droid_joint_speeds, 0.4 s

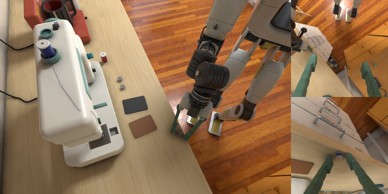R joints 25 -2 3 124 -31 -92 29, 528 -264 22, 50 -2 -87, 3 100 0, 38. L joints 162 1 -103 104 -66 39 -164, 434 -13 355, 0 0 -100, 0 100 0, 124. Torso joints 451. Camera 748 -329 629, -44 -17 -88, -42 91 3

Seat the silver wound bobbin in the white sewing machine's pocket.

[0.00, 0.00, 0.00, 0.00, 0.00, 0.00, 0.00, 0.89, 0.00, 0.00, 0.00, 0.00, 0.00, 0.00, 0.00, 0.00, 0.000]
